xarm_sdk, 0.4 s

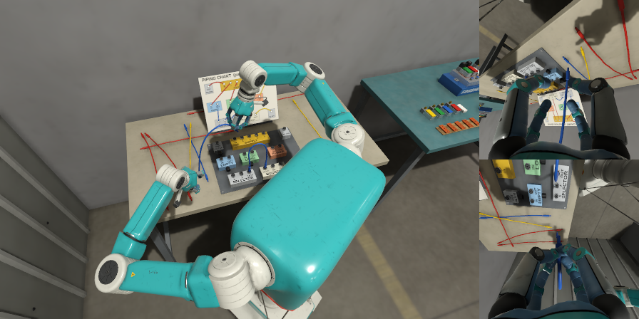R 400 -133 373, 12 26 -96, -32 92 21, 1, tips 0 -3 120, 6 0 123, 0 12 121, -12 0 121. L 423 81 225, 23 -50 -84, 39 83 -39, 40, tips 0 26 123, 26 0 123, 0 -27 123, -27 0 123. Base. Camera -80 387 1075, 41 -46 -79, -74 -67 1
right.set_servo_cartesian([399.6, -133.1, 373.1, 167.7, 11.1, -163.1])
right.set_gripper_position(9)
right.move_thumb(0.0, -2.8, 120.4)
right.move_index(5.9, 0.0, 122.8)
right.move_middle(0.0, 12.0, 120.9)
right.move_ring(-12.5, 0.0, 120.9)
left.set_servo_cartesian([422.8, 80.9, 225.1, -155.1, 22.7, 164.8])
left.set_gripper_position(267)
left.move_thumb(0.0, 26.3, 122.7)
left.move_index(26.0, 0.0, 122.8)
left.move_middle(0.0, -26.8, 123.0)
left.move_ring(-26.7, 0.0, 122.7)
base.move(0.0, 0.0, 0.0)

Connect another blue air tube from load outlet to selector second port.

right.set_servo_cartesian([400.2, -133.0, 373.0, 167.7, 11.0, -163.1])
right.set_gripper_position(0)
right.move_thumb(0.0, 12.6, 109.4)
right.move_index(-22.2, 0.0, 99.7)
right.move_middle(0.0, -11.1, 104.8)
right.move_ring(11.0, 0.0, 104.8)
left.set_servo_cartesian([423.1, 81.3, 225.1, -155.0, 22.6, 164.8])
left.set_gripper_position(266)
left.move_thumb(0.0, 26.4, 122.7)
left.move_index(25.8, 0.0, 122.3)
left.move_middle(0.0, -26.1, 123.1)
left.move_ring(-26.9, 0.0, 122.7)
base.move(-24.6, 6.1, -6.5)
